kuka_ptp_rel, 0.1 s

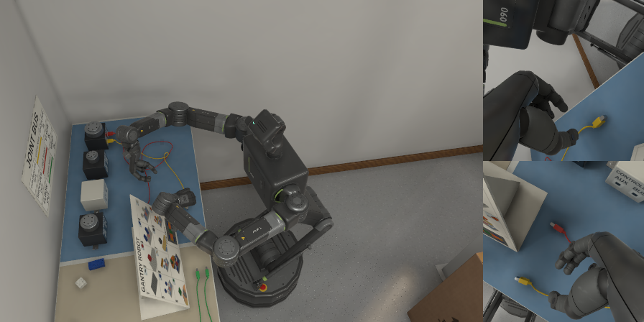R joints 90 45 -66 77 -79 105 -126, 485 -231 194, -63 42 -65, 70 -5 -71, 32, tips 15 23 124, 24 70 125, 6 70 125, -10 41 66, -21 39 60. L joints 93 13 -84 79 -48 89 53, 394 -66 141, 1 -50 -87, 100 -6 4, 16, tips 15 -25 125, 15 -68 126, 7 -44 74, -10 -40 66, -21 -39 60. Torso joints 275. Base. Camera 606 848 1652, -28 -54 -79, -90 43 3

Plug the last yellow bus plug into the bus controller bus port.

R: GRIP(32.2)
L: PTP_REL {A1 -0.80, A2 -0.40, A3 -0.50, A4 0.41, A5 -0.68, A6 -1.36, A7 0.41}
L: GRIP(15.5)
